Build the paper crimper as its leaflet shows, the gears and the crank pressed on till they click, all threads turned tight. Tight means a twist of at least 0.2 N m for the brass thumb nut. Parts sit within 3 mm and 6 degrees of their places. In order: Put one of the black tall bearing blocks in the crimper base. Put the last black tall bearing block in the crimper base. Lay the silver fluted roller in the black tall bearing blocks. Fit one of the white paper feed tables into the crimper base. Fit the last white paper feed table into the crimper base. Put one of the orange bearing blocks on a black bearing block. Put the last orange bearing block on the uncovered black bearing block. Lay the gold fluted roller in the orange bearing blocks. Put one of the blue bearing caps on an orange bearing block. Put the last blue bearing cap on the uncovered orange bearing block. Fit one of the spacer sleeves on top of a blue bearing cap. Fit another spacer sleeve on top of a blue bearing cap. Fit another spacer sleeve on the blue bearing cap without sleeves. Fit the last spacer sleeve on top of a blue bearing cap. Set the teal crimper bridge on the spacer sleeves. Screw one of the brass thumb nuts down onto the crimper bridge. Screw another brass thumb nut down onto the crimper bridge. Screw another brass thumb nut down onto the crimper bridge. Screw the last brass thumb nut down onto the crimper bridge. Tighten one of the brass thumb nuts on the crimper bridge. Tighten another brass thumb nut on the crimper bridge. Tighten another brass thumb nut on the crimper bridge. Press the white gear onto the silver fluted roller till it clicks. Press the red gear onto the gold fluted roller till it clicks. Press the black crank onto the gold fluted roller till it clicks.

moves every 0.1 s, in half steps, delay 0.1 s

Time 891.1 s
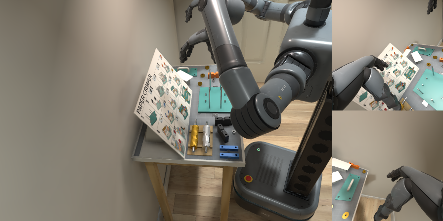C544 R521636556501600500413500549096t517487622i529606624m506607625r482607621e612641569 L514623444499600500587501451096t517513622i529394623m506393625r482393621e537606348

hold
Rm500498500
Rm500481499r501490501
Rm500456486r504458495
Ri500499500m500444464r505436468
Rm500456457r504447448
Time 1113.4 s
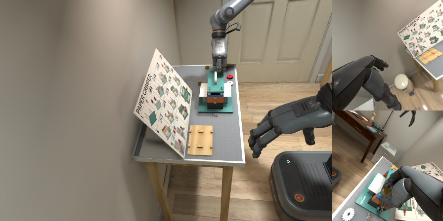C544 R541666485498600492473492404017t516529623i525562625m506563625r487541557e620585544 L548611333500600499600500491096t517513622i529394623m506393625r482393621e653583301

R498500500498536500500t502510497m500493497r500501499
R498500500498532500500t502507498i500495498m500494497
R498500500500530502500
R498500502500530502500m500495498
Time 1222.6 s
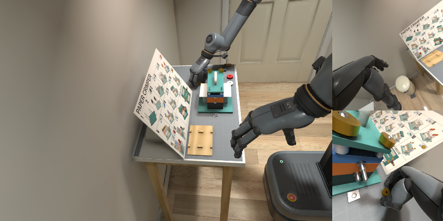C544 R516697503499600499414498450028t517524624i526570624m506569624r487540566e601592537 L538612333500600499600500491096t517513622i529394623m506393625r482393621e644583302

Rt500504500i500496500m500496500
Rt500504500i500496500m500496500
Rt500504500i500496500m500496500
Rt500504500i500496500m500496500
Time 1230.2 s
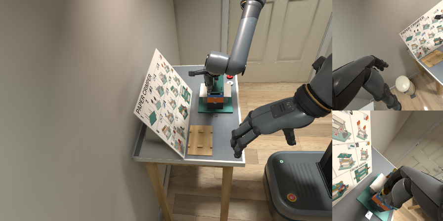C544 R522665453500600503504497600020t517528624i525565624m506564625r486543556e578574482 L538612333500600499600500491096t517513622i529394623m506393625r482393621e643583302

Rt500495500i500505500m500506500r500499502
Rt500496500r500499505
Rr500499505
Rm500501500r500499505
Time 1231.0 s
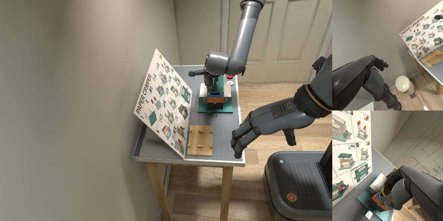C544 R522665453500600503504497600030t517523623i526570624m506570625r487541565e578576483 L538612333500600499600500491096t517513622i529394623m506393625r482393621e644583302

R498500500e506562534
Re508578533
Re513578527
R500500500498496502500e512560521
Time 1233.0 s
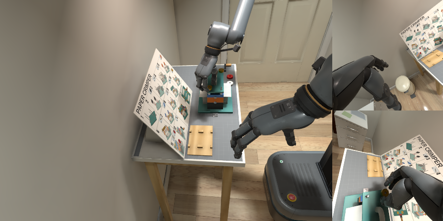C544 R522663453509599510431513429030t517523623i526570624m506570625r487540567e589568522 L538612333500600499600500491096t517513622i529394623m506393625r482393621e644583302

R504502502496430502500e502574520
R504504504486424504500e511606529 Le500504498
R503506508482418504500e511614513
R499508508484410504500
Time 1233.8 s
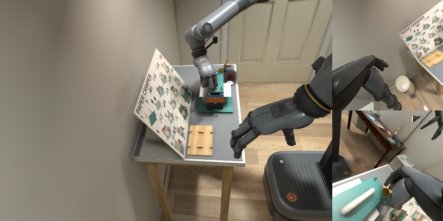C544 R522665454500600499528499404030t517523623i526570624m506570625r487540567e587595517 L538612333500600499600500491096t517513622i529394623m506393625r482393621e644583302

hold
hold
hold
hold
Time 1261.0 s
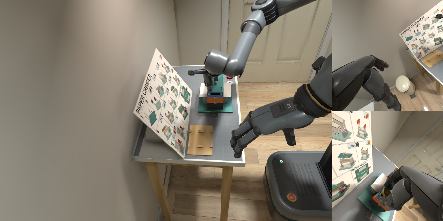C544 R522666454500600500504500600029t516524623i526569624m506569625r487541560e584608493 L538612333500600499600500491096t517513622i529394623m506393625r482393621e643583302

R500494500500418500500r500500505e504478572
R502496500500400500500r500501504
R504498502500398498500
R504500500500398498500r500500501e524466590
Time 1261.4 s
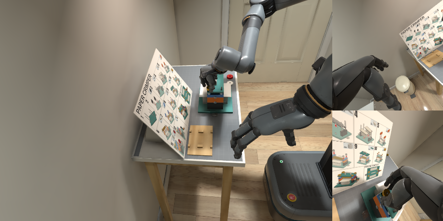C544 R522666454500600501447499585030t517523623i526570624m506570625r487540566e586603509 L538612333500600499600500491096t517513622i529394623m506393625r482393621e644583302

R502500498498396500500
R500500498498396500500e533462581
R502500502498398498500
R500498502499398494500
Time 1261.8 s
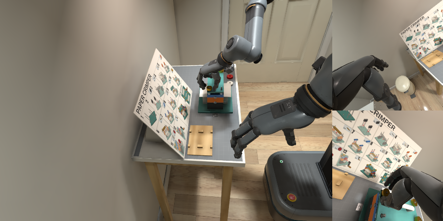C544 R522666454500600501406500533030t517523623i526570624m506570625r487540566e591597522 L538612333500600500600500491096t517513622i529394623m506393625r482393621e643583302

R500498500499400490500e518452536
R496492498502408486500
R494492499506416483500
R496492496506420485500e477440474
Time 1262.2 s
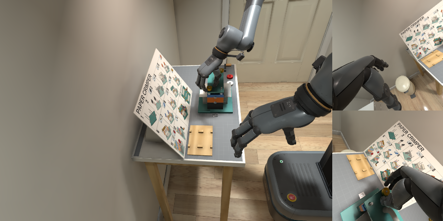C544 R523665454506600504408507461030t517523623i526570624m506570625r487540566e594587530 L538611334500600499600500491096t517513622i529394623m506393625r482393621e643583302

R498494498503422494500
R500496500500420500500
R504502502494420503500e495530492
R504504502486420504500e504574500
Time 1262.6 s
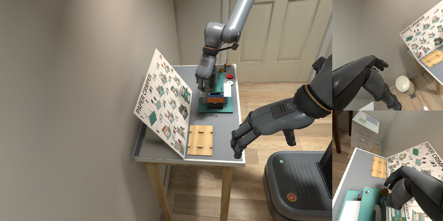C544 R522664454507599512446514417030t517523623i526570624m506570625r487540566e591579526 L538612333500600499600500491096t517513622i529394623m506393625r482393621e644582302

R503508506482418504500e505596491
R501510508484408502500
R500508504488412499500
R500504498494446499500
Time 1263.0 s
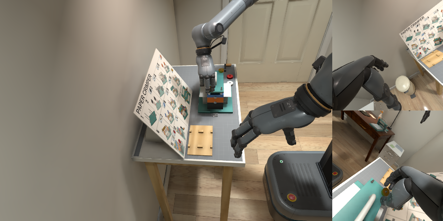C544 R522666455500600503505503400030t517523623i526570624m506570625r487540566e590595522 L538611334500600499600500491096t517513622i529394623m506393625r482393621e644582302

hold
hold
R502500502
hold
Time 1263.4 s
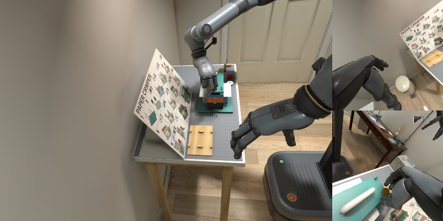C544 R522666454501600500528500404030t517523623i526570624m506570625r487540566e587597516 L538612333500600500600500491096t517513622i529394623m506393625r482393621e644582302

Rt500501500m500499500
Rt500505500i500496500m500495500
hold
Rt500504500i500496500m500495500
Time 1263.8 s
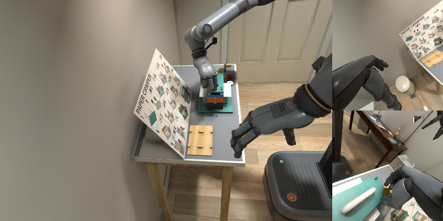C544 R522666454500600500528500404028t517525623i526569624m506569625r487540566e587597516 L538612333500600499600500491096t517513622i529394623m506393625r482393621e644582302

Rt500499500i500496500m500495500
Ri500496500m500495500
Ri500496500m500499500
Rt500502500i500499500m500499499
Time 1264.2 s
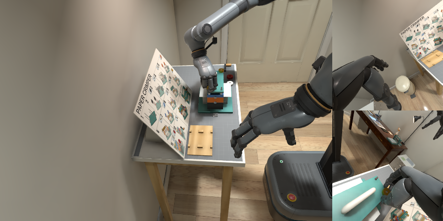C544 R523666454500600500528500404021t517526624i525564625m506563625r487540566e587597516 L538612334500600499600500491096t517513622i529394623m506393625r482393621e644582302

Rt501507499i500499500m500498499r500500499
Ri500499499r500500497
Rt500507499i500497499m500496499
R500500500502530500500t500507498i500495498m500495498r500500497
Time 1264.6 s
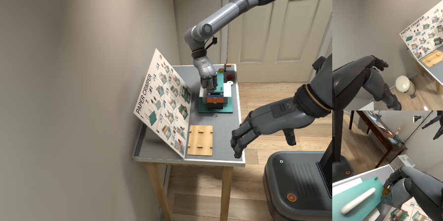C544 R522666454500600500528500404019t517528623i525564625m506563625r487540565e587597516 L538612334500600499600500491096t517513622i529394623m506393625r482393621e644582302

R500502500506572501500t500508498r500500497e531480563
R502500500506590501500t501509498
R500500502508586499500t501510498i500495499m500496499r500500497
R498502500508582497500t502511497i500494499m500494498r500500497
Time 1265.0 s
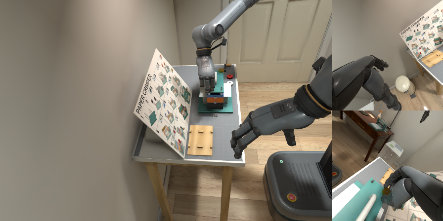C544 R522666454501600504486504401017t516528623i525563624m506562624r487540562e592594526 L538612333500600500600500491096t517513622i529394623m506393625r482393621e644583302

R498500500504580500500t502511497
R500500500500580502500r500501498e519506522
R500500500498582502500t502512497r500501498
R500500500495586507500
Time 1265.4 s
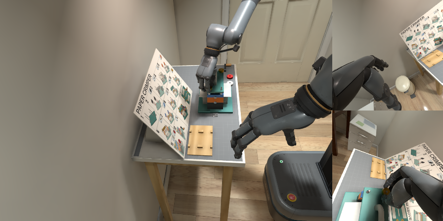C544 R522666454505600505428507431017t516529623i525563624m506561624r487541558e596592532 L538612333500600500600500491096t517513622i529394623m506393625r482393621e644583302

R500500500495590509500
R500500500497598508500t503512497r500501499
R500500500501604506500e485552459
R498500500500604504500
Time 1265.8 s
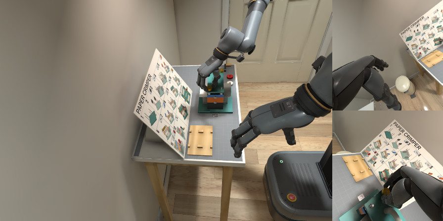C544 R522666454502600500401502483017t516529623i525563625m506561624r487542557e598601531 L538612334500600499600500491096t517513622i529394623m506393625r482393621e643583302

R498500500502604502500e465538425
R498500500502606500500
R496500500502604500500
R496500500502604498500e473528402
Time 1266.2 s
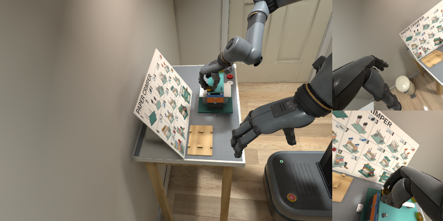C544 R522667454499600499424500565017t516528623i525562624m506561624r486542556e591612512 L538611334500600499600500491096t517513622i529394623m506393625r482393621e644582302

R496498500502606498500
R498500500502606498500e471488407
R500500500502592498500e464450432
R498498500502552500500
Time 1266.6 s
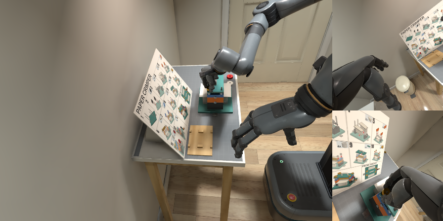C544 R522667454500600499481501598017t516528623i525562624m506561624r486542556e587613497 L539611333500600499600500491096t517513622i529394623m506393625r482393621e644583302

R498498500500518500500
hold
R498500500500500498500
R498500500
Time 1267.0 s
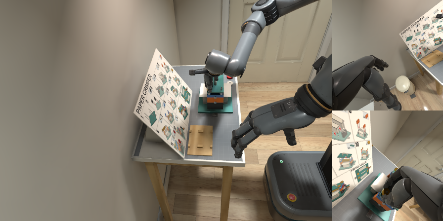C544 R522667454499600500504500600017t516528623i525562624m506562625r486542556e584609492 L539611334500600499600500491096t517513622i529394623m506393625r482393621e643583302

Rt503508498i500497499m500496498e498492498
Rt501502500i500499500m500499500
Rt500499500i500501500m500501500
Rt500498500i500501500m500501500
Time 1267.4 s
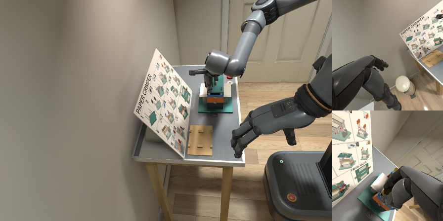C544 R522667454499600500504500600018t516528623i525563625m506562625r486542556e584608492 L538611333500600499600500491096t517513622i529394623m506393625r482393621e644582302

Rt500498500i500502500m500502500
Rt500498500i500503500m500503500
Rt501496500i501506500m500507500r500499502
Rt501497500m500507500r500499505
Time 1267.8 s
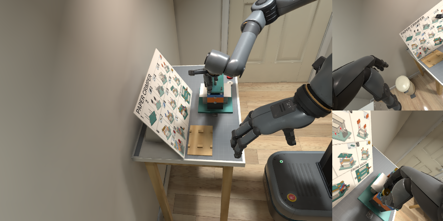C544 R522667454499600500504500600022t515526624i525564625m506565625r486542556e584608492 L538612333500600499600500491096t517513622i529394623m506393625r482393621e644582302

Rt501499500m500504500r500498508
Ri500502500
R500498500500488500500r500499505
R500496500500450500500r500500503
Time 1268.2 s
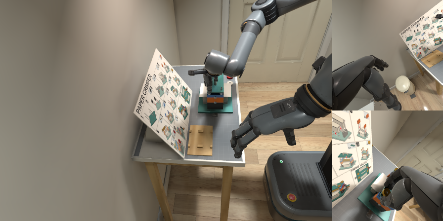C544 R522666454500600500503500600030t516524623i526570625m506571625r487540564e584608493 L538612333500600499600500491096t517513622i529394623m506393625r482393621e644582302

R502496500500414500500e504476576
R502498502500398500500
R502498502500396498500
R502500500500398498500
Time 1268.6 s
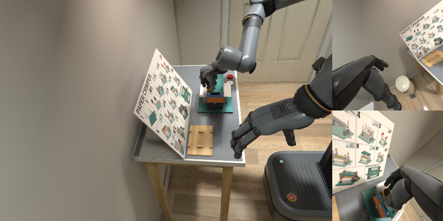C544 R522666454499600500452500588030t516524624i526570625m506570625r487540566e585604506 L538612333500600500600500491096t517513622i529394623m506393625r482393621e644583302

R502500498500398500500e529464583
R502500498498396500500
R502498500498396498500e536460572
R500498502499398494500
